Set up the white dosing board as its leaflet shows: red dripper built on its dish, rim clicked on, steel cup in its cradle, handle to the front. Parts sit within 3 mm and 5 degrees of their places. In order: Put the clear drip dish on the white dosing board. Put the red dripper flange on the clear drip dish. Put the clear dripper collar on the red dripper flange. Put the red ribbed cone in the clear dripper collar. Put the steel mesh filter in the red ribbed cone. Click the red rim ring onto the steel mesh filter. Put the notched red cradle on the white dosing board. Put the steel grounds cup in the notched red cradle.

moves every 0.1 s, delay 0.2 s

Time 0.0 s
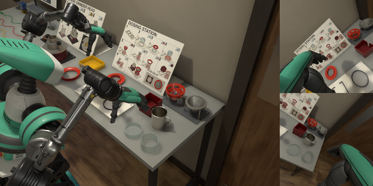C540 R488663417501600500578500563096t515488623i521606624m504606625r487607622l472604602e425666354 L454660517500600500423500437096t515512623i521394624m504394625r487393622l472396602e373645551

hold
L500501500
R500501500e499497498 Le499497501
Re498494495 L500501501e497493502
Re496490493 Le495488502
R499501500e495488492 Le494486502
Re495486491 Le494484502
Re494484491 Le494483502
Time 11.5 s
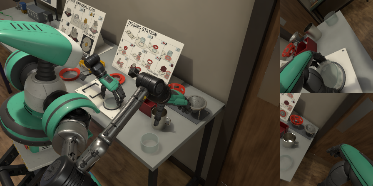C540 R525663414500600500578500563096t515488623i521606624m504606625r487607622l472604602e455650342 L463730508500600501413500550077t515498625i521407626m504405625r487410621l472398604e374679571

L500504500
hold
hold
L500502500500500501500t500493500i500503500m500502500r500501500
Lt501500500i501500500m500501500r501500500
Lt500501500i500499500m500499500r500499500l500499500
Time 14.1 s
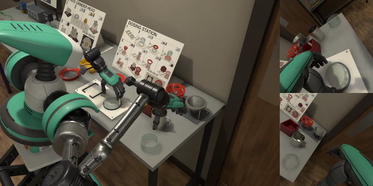C540 R522672419501600500564500577096t515490623i521601626m504604625r488604622l472603603e456654341 L464721512500600501414499550069t515494624i521411625m504411625r488411622l472405607e374675571

R492525513500481500500 L511501553499504500500t500496500i500502500m501500500r500504500l500509500
R492524513500481501500 L511504554500504500500t500501500i500502500m500502500l500501500
R492523513501481501500 L511506553500504500500t500497500i500505500m500504500r500503500l500504500
R493523513501481500500 L510508551500503499500t500497500r500503500l500504500e504502500
R492524512500481500500 L509511546500503499500t500496500i500502500m500501500
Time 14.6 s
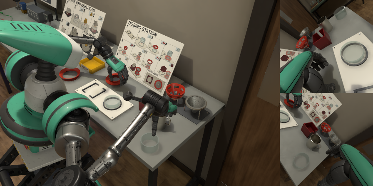C540 R518685426500600500535500594096t515491624i521600626m504603625r488604622l472601604e460659341 L469721538500600500417500556051t515486625i521420625m504420625r488421622l472416609e369676571

R492524512500481500500 L507514532t500490499i500504500m500502500
R492524512500481500500 L504515518t500499500i500501500m500501500
R492524513500481500500 L502510507
R491525513500482500500 Li500498500
R491526513500482500500 L500500500
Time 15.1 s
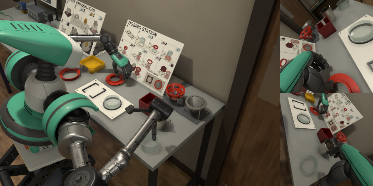C540 R514698433500600500500500600096t515491624i521601626m504603625r488604622l472601604e466662342 L472727556500600500419500559039t515479624i521426625m504424625r488424622l472422609e371678571

R492527513500481500500
R492528512500482500500
R493529511500484501500
R495526508500489500500
R497520505500494500500t501499500
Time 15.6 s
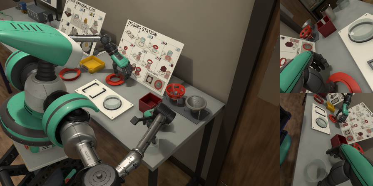C540 R509712440500600500468500595096t515491624i521601626m504603625r488604622l472601604e476664346 L473728556500600500419500559043t515482625i521424625m504424625r488424622l472422609e371679571

R497511502500497500500t502499500
Rt500499500
hold
hold
hold
